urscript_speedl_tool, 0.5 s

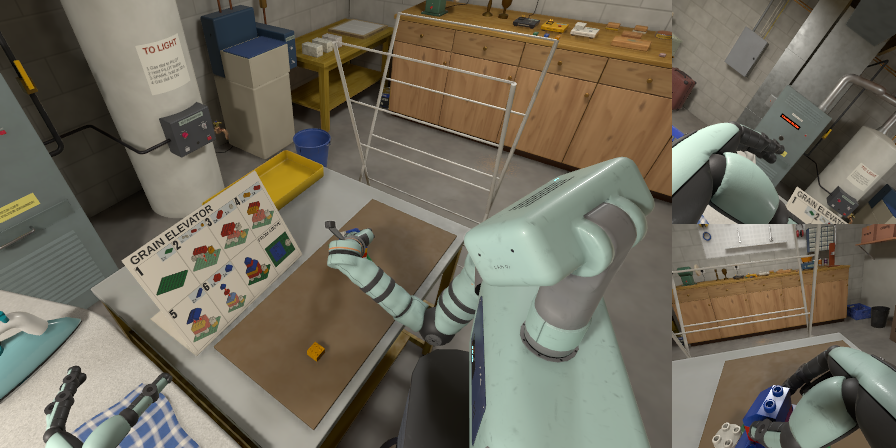R 42 777 799, -31 63 72, 92 -1 40, 15, tips 18 20 104, 14 58 105, 5 38 53. L -240 398 191, 7 13 99, 100 -3 -7, 81, tips 13 10 103, 18 -89 104, 3 -89 105. Base. Camera 893, -1 68 74, 100 1 0

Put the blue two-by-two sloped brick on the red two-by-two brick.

speedl(in_tool([0.024, 0.000, -0.017, 0.00, 0.00, 0.00]), a=5) # right
rq_move(179) # right
set_thumb([-0.001, -0.038, 0.005]) # right
set_index([-0.001, 0.037, 0.005]) # right
set_middle([0.000, 0.000, 0.000]) # right
speedl(in_tool([0.000, -0.001, 0.001, 0.00, 0.00, 0.00]), a=5) # left
rq_move(0) # left
set_thumb([0.000, 0.000, 0.000]) # left
set_index([0.000, 0.000, 0.000]) # left
set_middle([0.000, 0.000, 0.000]) # left
set_base([0.000, 0.000, 0.000])
